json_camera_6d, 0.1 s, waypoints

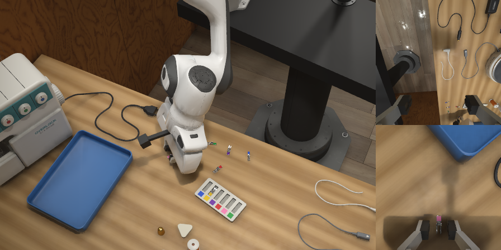R -47 74 1308, -29 65 70, -37 -75 54, 26. L 463 44 1039, 4 57 82, -53 71 -47, 80. Camera 1141, -6 -56 -83
{"right": {"position": [-0.047, 0.074, 1.308], "rotation": [-0.882, 0.105, -0.459, -0.372, -0.753, 0.543], "gripper": 0.026}, "left": {"position": [0.463, 0.044, 1.039], "rotation": [0.848, 0.419, -0.325, -0.529, 0.709, -0.466], "gripper": 0.080}}

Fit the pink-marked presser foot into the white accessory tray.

{"right": {"position": [-0.049, 0.077, 1.312], "rotation": [-0.877, 0.113, -0.466, -0.382, -0.753, 0.535], "gripper": 0.026}, "left": {"position": [0.463, 0.044, 1.039], "rotation": [0.843, 0.425, -0.329, -0.536, 0.703, -0.467], "gripper": 0.080}}
